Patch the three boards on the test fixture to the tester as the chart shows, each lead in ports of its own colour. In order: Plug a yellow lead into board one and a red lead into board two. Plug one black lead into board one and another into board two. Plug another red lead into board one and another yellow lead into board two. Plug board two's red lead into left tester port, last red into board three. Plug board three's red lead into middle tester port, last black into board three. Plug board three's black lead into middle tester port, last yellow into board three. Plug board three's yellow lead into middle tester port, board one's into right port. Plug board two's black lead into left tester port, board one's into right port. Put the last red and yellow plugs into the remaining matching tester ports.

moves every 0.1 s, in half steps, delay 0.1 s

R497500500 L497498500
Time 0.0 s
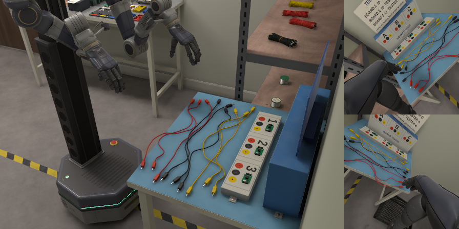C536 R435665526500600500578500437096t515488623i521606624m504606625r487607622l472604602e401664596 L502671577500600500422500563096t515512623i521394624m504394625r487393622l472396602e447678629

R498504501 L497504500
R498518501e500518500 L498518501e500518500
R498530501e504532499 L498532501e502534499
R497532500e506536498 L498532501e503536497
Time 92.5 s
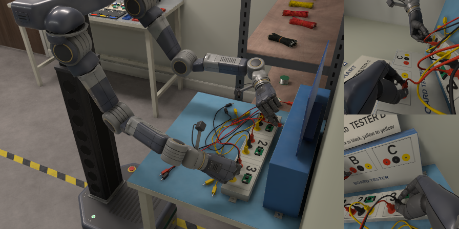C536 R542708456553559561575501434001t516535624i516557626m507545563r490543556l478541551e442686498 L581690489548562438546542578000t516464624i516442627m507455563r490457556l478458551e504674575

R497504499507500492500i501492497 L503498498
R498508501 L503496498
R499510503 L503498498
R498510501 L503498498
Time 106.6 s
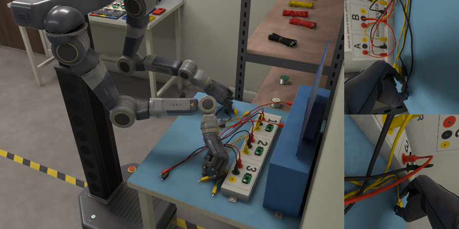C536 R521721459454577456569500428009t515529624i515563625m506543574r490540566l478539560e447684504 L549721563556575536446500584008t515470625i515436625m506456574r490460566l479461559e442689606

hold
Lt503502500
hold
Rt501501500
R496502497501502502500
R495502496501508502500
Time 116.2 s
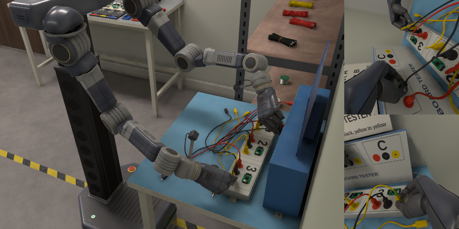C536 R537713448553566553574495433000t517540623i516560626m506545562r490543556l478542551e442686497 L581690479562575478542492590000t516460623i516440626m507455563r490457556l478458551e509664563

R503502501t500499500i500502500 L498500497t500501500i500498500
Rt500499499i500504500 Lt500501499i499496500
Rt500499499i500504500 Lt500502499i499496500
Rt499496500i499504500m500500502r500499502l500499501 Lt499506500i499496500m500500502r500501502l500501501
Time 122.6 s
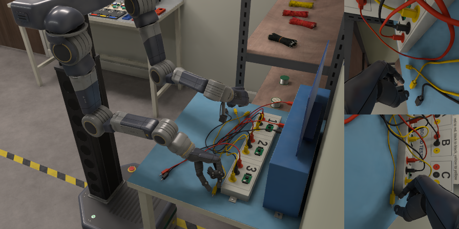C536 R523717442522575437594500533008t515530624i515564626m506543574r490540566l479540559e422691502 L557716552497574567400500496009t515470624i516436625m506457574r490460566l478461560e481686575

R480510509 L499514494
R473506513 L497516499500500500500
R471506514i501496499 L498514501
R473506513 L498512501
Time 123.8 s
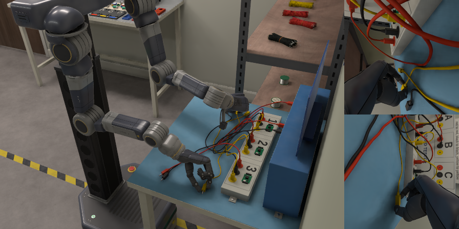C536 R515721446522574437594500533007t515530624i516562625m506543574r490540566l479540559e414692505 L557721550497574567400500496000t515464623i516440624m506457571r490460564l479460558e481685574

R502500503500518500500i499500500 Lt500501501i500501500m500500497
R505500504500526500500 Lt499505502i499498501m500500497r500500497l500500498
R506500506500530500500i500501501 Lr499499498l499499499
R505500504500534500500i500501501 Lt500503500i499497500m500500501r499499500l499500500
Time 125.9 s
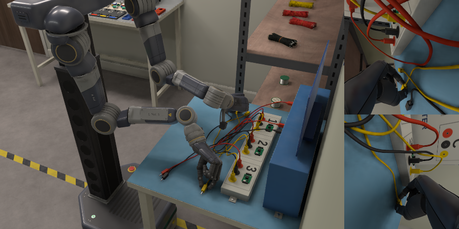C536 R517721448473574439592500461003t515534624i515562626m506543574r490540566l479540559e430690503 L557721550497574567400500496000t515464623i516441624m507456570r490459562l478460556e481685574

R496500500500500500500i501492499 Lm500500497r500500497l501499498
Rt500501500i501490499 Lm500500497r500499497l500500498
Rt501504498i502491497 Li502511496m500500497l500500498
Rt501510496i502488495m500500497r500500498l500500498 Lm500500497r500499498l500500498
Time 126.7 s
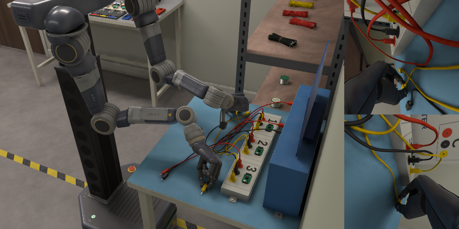C536 R517721448473574438592500461000t515537624i516558626m506543570r490540563l479540556e430690503 L557721550498574567400501496000t515463623i516441625m507456564r490458557l478459552e481685574

Ri502485495m500500497r500500497l500500498
hold
Rm500500497r500500497l500500498
R498498501500498500500t503517494i503481493m500500497l500500498 L497494499500504500500t502486495i503515494
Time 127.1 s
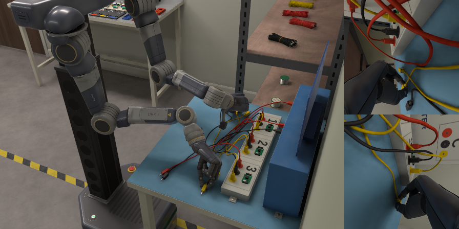C536 R517721448473574439592500461000t515537624i516558626m506544567r491540560l479540554e430690503 L557721550498574567400501496000t515463623i516441625m507455563r490458556l478458551e481685574

R500492500501492497500t503518493i503480492m500500497r500501498l500501498 L497484495501510502500t502485495i503516494
R501482502502486495500t503519493m500501497r499501498l500501498 L499470487503520501500t502488496i502513495r500499499
R503470501501482493500t502514496i502486495 L499456482505528502500t501493498i500508498m500500499
R502464499501478493500t501508498i501491497r499501499l500501499 L500448479505532502500t501495498i499506498
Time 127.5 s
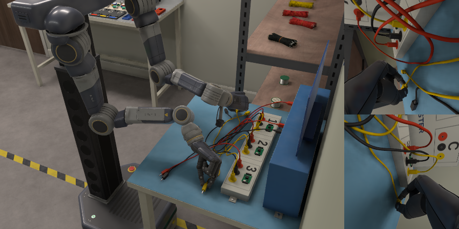C536 R518718448482575437595498469000t515536624i516557626m507545563r490541557l479541552e427690503 L557716547506573568400499510000t515463623i517441625m507455563r490457556l478458551e480686576

R502462499501474493500t501509497r500502499 L501446477504534503500t501495499
R502462499501474490500t502510497i501491497 L501448477504536503500i501507498
R502462499501474490500 L500450475504536503500
R503462501502474492500 L500448475504534503500
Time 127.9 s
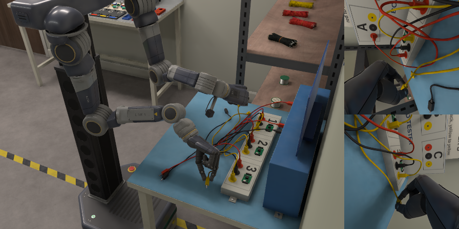C536 R519711448497577436599492486000t515536624i516558626m507545563r490542556l478541551e423691503 L558706542521571567405497533001t515464624i516441625m507455562r490457556l478458551e479687578

R504462500502474492500 L499448473505534502500t501493498i501507498
R503462498500472491500 L501452472505534502500
R503462496500472491500 L502454471504536503500
R503462498501474490500 L502460467504536503500
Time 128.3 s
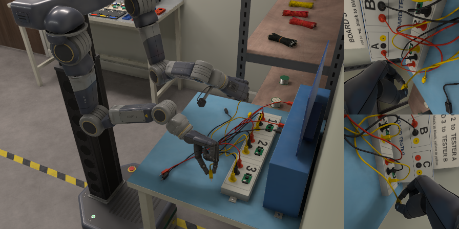C536 R520703447515577438599486506000t515536625i516558626m507545563r490542556l478541551e420691503 L559695536537569562417494556001t515464624i516441625m507455562r490457556l478458551e479687578

R506462499501474490500 L501466465505534502500
R506464499502474492500 L502474462506534503500
R508466498502474492500 L502480458505536504500
R510470497501472490500 L503484455504536503500
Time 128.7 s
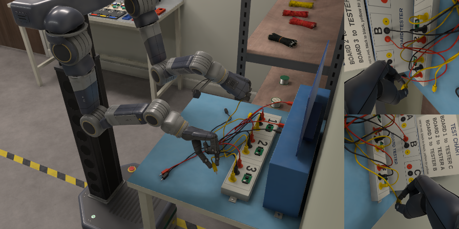C536 R523694447534576444594478527000t515536625i516558626m507545563r490542556l478541551e422691502 L560688525552568551438489578001t515464624i516441625m507455562r490457556l478458551e482685576

R511472496501472490500 L503490455504534503500t501492497i501508497m500500501
R514476497502474492500 L502494453504534503500t501493498i501507498
R517480497502474492500 L502496451504536503500e510492485
R520484498500472491500 L501498449504536503500t501491497i501509497
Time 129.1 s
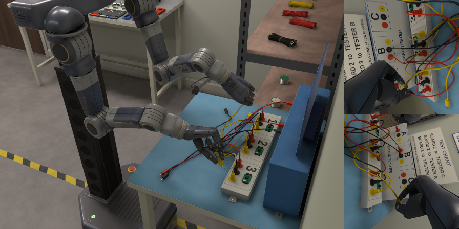C536 R527689446549574454585472545000t515536625i516558626m507545563r490542556l478541551e427690498 L562686514563567538461485591000t515464624i516441625m507455563r490457556l478458551e484684574

R523488496500472491500 L503498448504534503500t501489497i502511496
R525492495501474490500e538488479 L504500450504534503500t501487496i502513495
R528494496501474490500 L504502450504536503500t501486495i502515495
R530498497502474492500 L504502450505536504500t502484494i503516494
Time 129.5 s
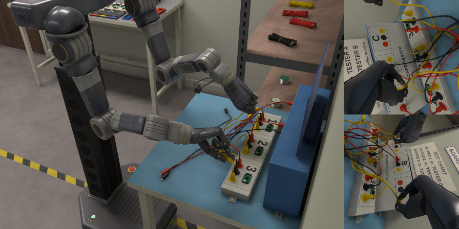C536 R532687445561570464573467560000t515536625i516558626m507545563r490542556l478541551e432689495 L563686503569568525483481597000t515463624i516442625m507455563r490457556l478458551e487682571

R531500494502474492500 L504500450505536504500t502483494i503517494
R531502494501474490500 L503500448504536503500i503517493
R531502494501474490500 L503500448504534503500
R534504495501474493500 L504500450504534503500
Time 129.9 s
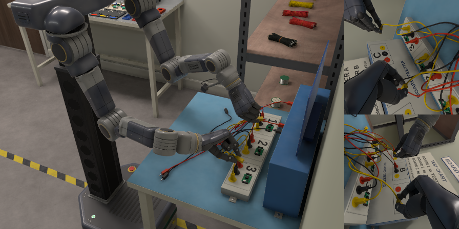C536 R541687444573565480555461574000t515536625i516558626m507545563r490542556l478541551e442684486 L564687489572569507514477596000t515463624i516442625m507455563r490457556l478458551e494677567

R537504493501474493500 L507500450504536503500
R537506493501478493500 L511502450504534503500
R537510489501484493500 L517506452502528503500
R533512489500490496500 L523510462501520502500
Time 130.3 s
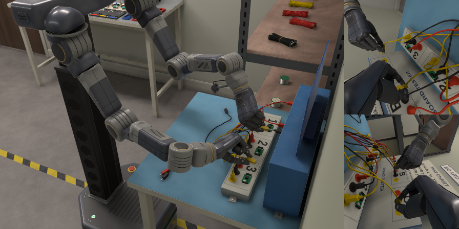C536 R550689442579561493540458581000t515536625i516558626m507545563r490542556l478541551e451677478 L567688477570571491537474589000t515463624i516442625m507455563r490457556l478458551e501669561

R525510491 L526512477500510500500
R513506495 L519510489
R504502500 L508504498t502489496i502511496m500499499
R499498503 Lt501494498i501507498
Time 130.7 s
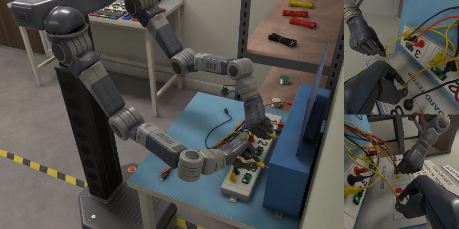C536 R554691441579561495538457582000t515536625i516558626m507545563r490542556l478541551e453673475 L571690473570571488541474587000t515463624i516442625m507455563r490457556l478458551e503665559

hold
Lt501493498
L499498503
hold
hold
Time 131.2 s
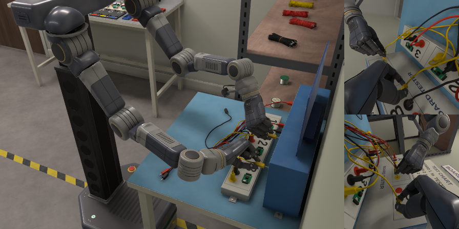C536 R554691441579561495538458582000t515536625i516558626m507545563r490542556l478541551e454673475 L571690473570571488541474587001t515464624i516442625m507454562r490457556l478458551e503665559

hold
R501496502500496500500 L501496502502500503500
R504496500501494502500 L503496498504498507500
R507496496 L505498497
R508498498500498500500 L505500497501500502500
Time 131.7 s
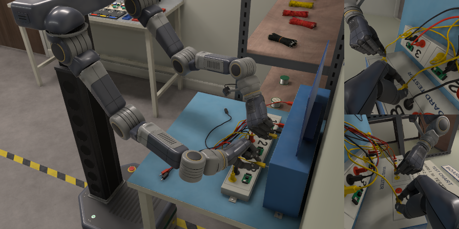C536 R555691440579562497537457583000t515536625i516558626m507545563r490542556l478541551e455671473 L572690472568573490541474587001t515464624i516442625m507454562r490457556l478458551e505663557

R506498499 L508498498
R506496499 L508498498
hold
R503498501t501512496i502489497r500501500 Lt500492497i501508497m500501501
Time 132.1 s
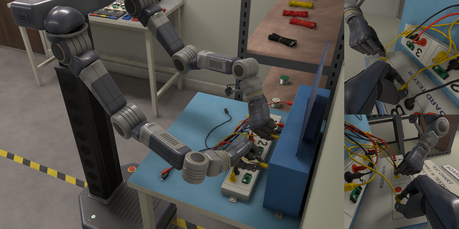C536 R556690440579561498536457583000t516536625i516558626m507545563r490542556l478541551e456669472 L573690472567573490541474587001t516464624i516442625m507454562r490457556l478458551e506661556

Rt501514495i502487496 Lt500490497i501510497
Rt501516494i502485494 Lt501488496i502512496
Rt502521492i503479491 L502498503t501483494i503516494r500500501
R503500498t504533483i507467482m500500501r500500501 L506498503t503471486i506528485m500500501l501500501
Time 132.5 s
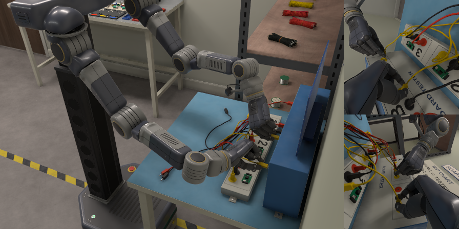C536 R556691440579561498536457583000t516537624i516558626m507545563r490543556l478541551e456669472 L573690472567573490541474587000t516464624i516442625m507455563r490457556l478458551e506661556

R505500497t506542474i510458473 L508496502t505460477i508539475
R508500493r499500500 L513496502t505460476
R510500490m500500499 L517496502i509538475m500500499r500500499l500500499
R509500488t505539476i510456472r500500499 L520496503t506461477
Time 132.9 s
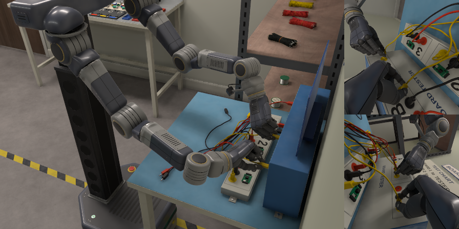C536 R557691439579561498535457583000t516540623i516559626m507545564r490543557l478541551e457668471 L575690472567574490542474587000t515462623i516442625m507455564r490457557l479458552e506660556

R511498487i511455471 L523494503
R517500486t505536478i511454470 L525496500
R519500485 L530496497499498498500
R519500485
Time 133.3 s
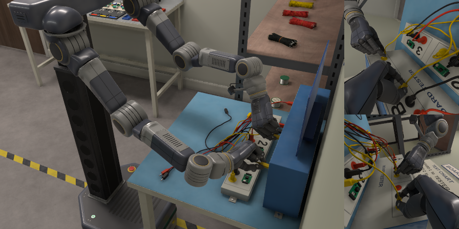C536 R558691438579562499535457583000t517542622i516561626m507545563r490543556l478541551e459664468 L576689471566574490543474587000t516461623i516441625m507455563r490457556l478458551e508656554

hold
hold
R509502495 L511506496
R500504500 L499512494
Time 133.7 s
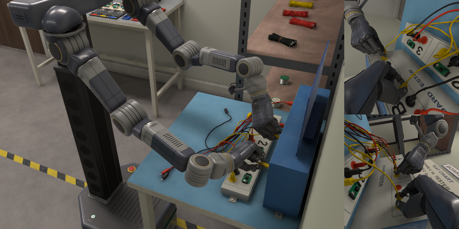C536 R558691438579562499535457583000t518542622i516561626m507545563r490543556l478541551e459664468 L576689471566574490543474587000t516461623i516441625m507455563r490457556l478458551e508656554

R501506497 L502510499
R502504492 L508502507
R505504488 L515502506
R508502486 L518500504
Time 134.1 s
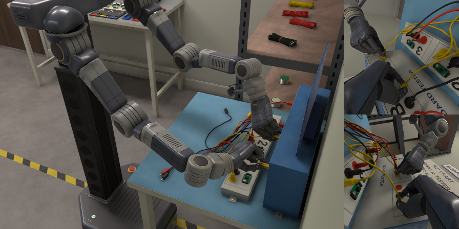C536 R557691438579561499535457583000t516543622i515562626m507545563r490543556l478541551e458666469 L575690471567574490542474587000t516461623i516441625m507456563r490457556l478458551e507658555

R513500486 L520500503
R515500485 L523500501
R517502486 L527500499
R517502486 L526500497
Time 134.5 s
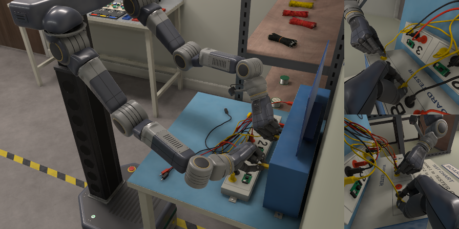C536 R558691437579561499534457583000t515543622i516562626m507545563r490543556l478541551e459664467 L576690471566574490542474587000t516460623i516441625m507456563r490457556l478458551e508657555

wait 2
L523502501
R514502488
R512502489t504527485i507462481 L521502500t503471485i506532484
R510500497t501510496i502486496 L510506497t501489496i502512496
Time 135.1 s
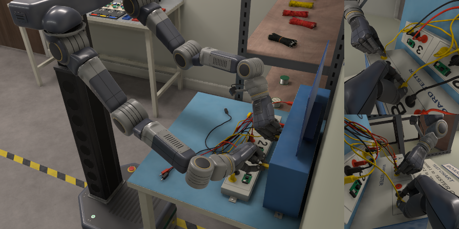C536 R558691437579561499534457583000t516543622i516562626m507545563r490543556l478541551e460663467 L576690471566574490542474587000t516460623i516441625m507456563r490457556l478458551e508656554

R505500504t500499500i500501500 L498508497t500501500i500499500
R503500505t500499500i499503500 L498510497t500501500i499498500
Rt500498500i499504500 L499508498t500501499i499496500
Rt500497500i499504500 Lt500500499i499496500
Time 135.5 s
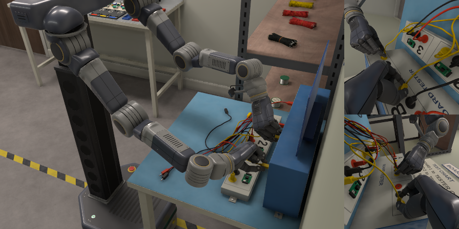C536 R559691437579561498536457583000t516540622i516564626m507545563r490543556l478541551e459666469 L576691470567573490541474587001t516464623i516440625m507456563r490457556l478458551e507657555

R498498505t500493501i500502500m500501503r500499502l500499501 Li500499500
Rt500491501i500499499m500499504r500498507l500498505 Li500501500
Rt500493501i500497499m500499508r500498506l500499504
Rm500500505r500499503l500499503 Lt501497499
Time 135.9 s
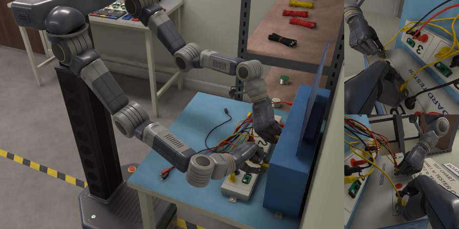C536 R559692438579561497536457583007t515532623i515566626m507544566r490541561l478540554e458666469 L576691470567573490541474587005t515466623i516438625m507456563r490457556l478458551e507658555

Rt500499501m500500504r500500502l500500502
Rm500500502r500500502
R496498505m499500502l501500502 Lt502496499
Rm499500502r500500502
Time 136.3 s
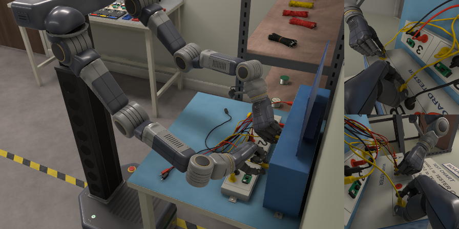C536 R559692438579561497536457583009t515530624i515564625m507544571r490541564l478540557e458666469 L576691470567573490541474587005t515466623i516438625m507456563r490457556l478458551e507658555

Rm500500502r500500502l500500502 Lt502495499
R498498501m500500502l500500502 Lt502494498
hold
R490492503 L490490503t503493497
R477482504 L476476506
